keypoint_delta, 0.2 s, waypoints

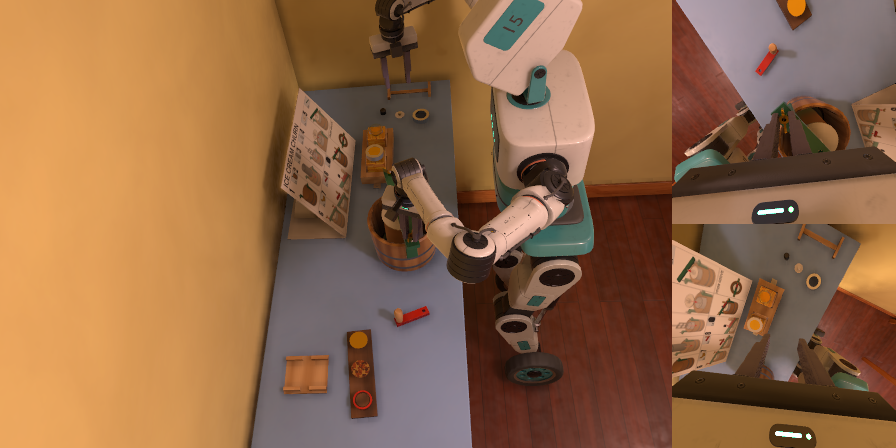R -19 1252 1446, 0 100 0, 98 0 19, 52. L -20 1357 952, -3 100 2, -91 -4 40, 17. Base. Camera 1590, -13 79 59, 99 16 0

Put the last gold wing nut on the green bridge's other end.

L500501500515501493485500507 B500500500
